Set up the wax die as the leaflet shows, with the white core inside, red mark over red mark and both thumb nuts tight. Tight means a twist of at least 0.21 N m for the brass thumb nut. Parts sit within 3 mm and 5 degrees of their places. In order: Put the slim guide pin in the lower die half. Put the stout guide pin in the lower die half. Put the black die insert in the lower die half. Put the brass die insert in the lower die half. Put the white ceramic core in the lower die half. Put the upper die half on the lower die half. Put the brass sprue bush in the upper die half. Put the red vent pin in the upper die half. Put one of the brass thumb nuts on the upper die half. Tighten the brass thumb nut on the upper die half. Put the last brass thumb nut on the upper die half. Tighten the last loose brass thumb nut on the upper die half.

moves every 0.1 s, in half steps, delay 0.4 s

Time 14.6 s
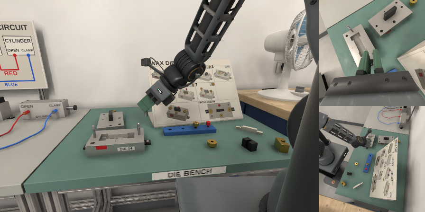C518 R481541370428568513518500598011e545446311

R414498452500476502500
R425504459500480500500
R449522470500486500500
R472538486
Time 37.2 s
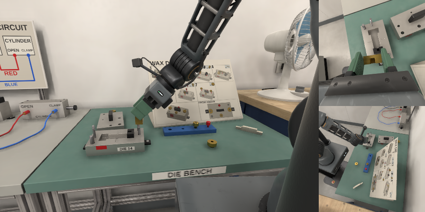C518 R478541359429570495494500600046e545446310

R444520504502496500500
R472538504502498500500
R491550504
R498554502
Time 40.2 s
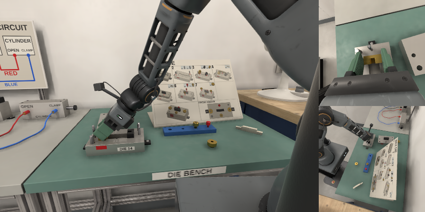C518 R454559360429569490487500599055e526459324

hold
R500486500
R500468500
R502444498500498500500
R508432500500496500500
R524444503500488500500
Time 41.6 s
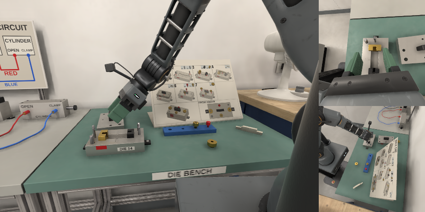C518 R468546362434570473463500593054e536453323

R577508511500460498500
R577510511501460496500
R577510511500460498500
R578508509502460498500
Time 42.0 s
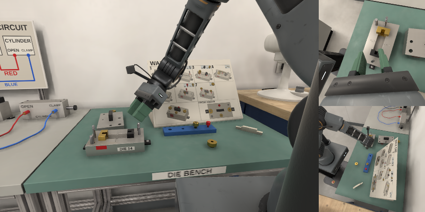C518 R482547363443571458441499581034e539455327

R580508510502460498500
R579508512502460498500
R579508514500460498500
R579508514500460498500
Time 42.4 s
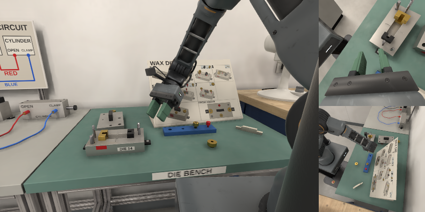C518 R501549366459572443418500558034e543458333

R579508512502460500500
R579510512502462500500
R579510514502460498500
R579508514502460498500
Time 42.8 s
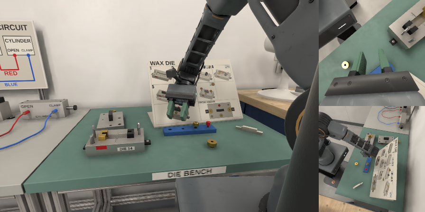C518 R516550368475573436407500536034e545459336

R579508514502460500500
R579508514502460500500
R578508516502460498500
R578508516502460498500
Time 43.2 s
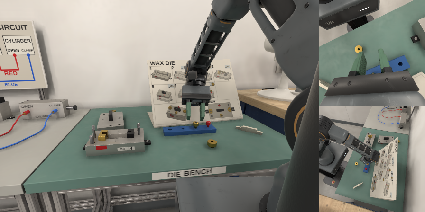C518 R533551370493573432400499509034e548461339

R578508516500460500500
R578508516500460500500
R578510516502460500500
R577508515502460500500
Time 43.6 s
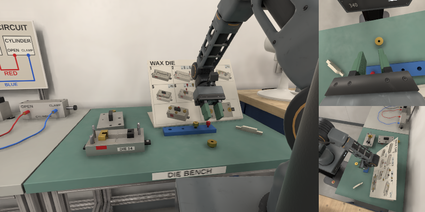C518 R551553374515574435403499477034e552462340

R578508518502460500500
R578508518502460500500
R576508517502460500500
R568508515500462500500
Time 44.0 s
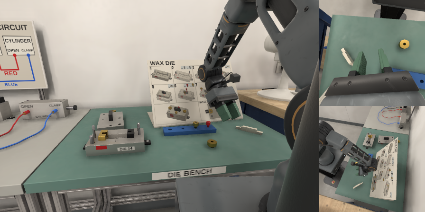C518 R568554377532575442413499451034e556462340

R556510515500468500500
R537520510502480500500
R517528506502490500500
R504522501
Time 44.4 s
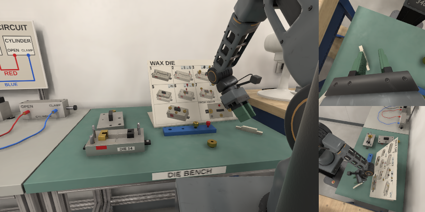C518 R584556380546576454430499429034e560461340

hold
hold
R500500500
R500502500
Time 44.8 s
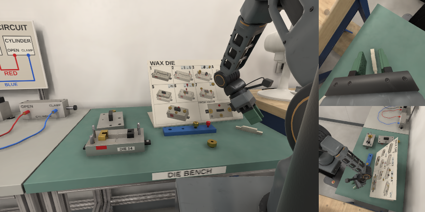C518 R591560382551576460439499421034e561462341

R500508500
R500516500
R500520500
R500522500
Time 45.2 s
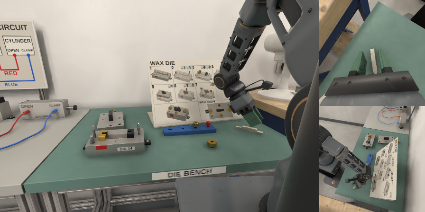C518 R591561382551576460439499421034e561462341

R500520500
R500514500
R500506500
R500502500
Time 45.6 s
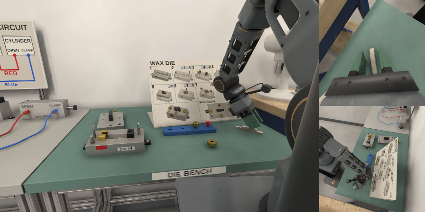C518 R591565382551576460439499421034e561464343

R500500500500500502466
R500500500
R500500500500500500500
hold
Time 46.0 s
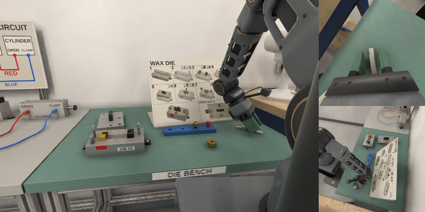C518 R591566382551576460439499421034e562465344

R500500500
hold
hold
hold
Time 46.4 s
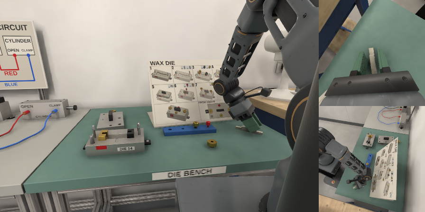C518 R591566382551576460439499421025e562465344

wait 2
R500478500
R500456500
R496442499500494500500
R490444498500488500500
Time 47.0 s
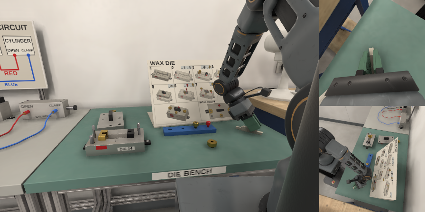C518 R591566382551576460439499421011e562465344

R478460497500478500500
R470482497500468502500
R466496498500464502500
R464498498502462502500
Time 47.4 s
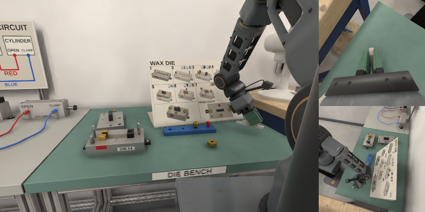C518 R591559382551576461441499420011e561461340

R464496498502462502500
R464496496501462504500
R464496498501462504500
R464496498502462502500
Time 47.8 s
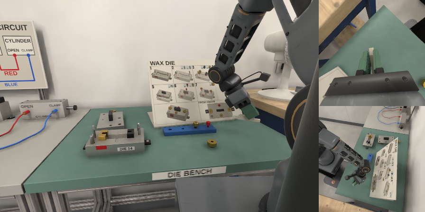C518 R584554381558577474462498408011e556455332

R464496498502462502500
R462498497499462504500
R462496497499464504500
R462496497501462504500
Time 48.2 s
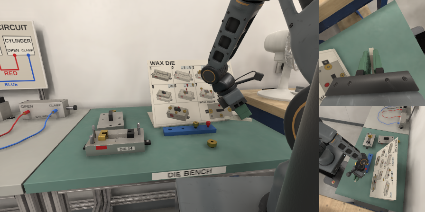C518 R576553381561579492489499401011e553451325

R462496497501462504500
R462496497502462502500
R460496497502462502500
R458496497501462504500
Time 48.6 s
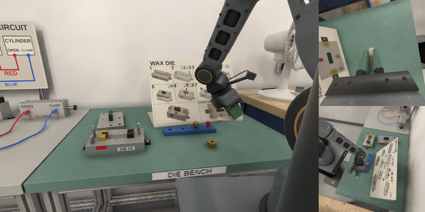C518 R569552381560580507513499401011e551449321

R460496497501462504500
R460498497501462504500
R458498495501462504500
R456496494501462504500
